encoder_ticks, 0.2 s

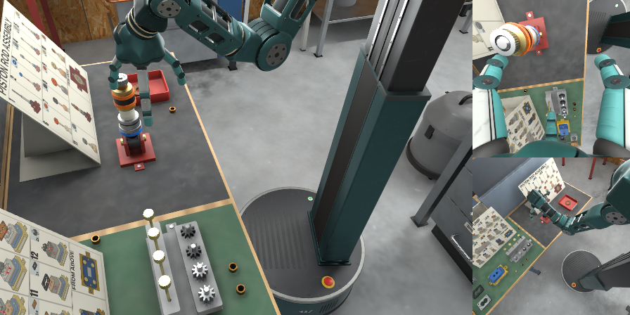R joints -29 24 110 -32 -105 -144, 479 156 1088, 0 0 -100, -92 40 0, 148, tips 0 -84 153, 73 42 153, -73 42 152. Torso joints 826. Camera 340 833 1609, -6 -68 -73, -100 4 4
1718,2318,3302,1685,856,410,148,0,-84,153,73,42,153,-73,42,152,826

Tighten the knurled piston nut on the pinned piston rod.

1751,2331,3281,1704,879,395,148,0,-84,153,72,42,153,-73,42,153,826
